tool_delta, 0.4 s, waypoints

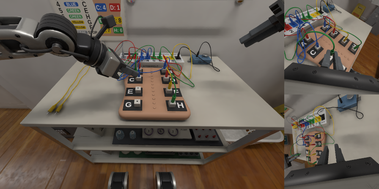R 362 128 381, -44 82 36, 90 42 13, 20. L -31 205 308, 66 66 37, 49 0 -87, 11. Base. Head 0 46. Camera 346, 0 72 70, 100 0 0

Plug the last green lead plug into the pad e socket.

R500500500500500498500 L485501518499501500490 B500500500
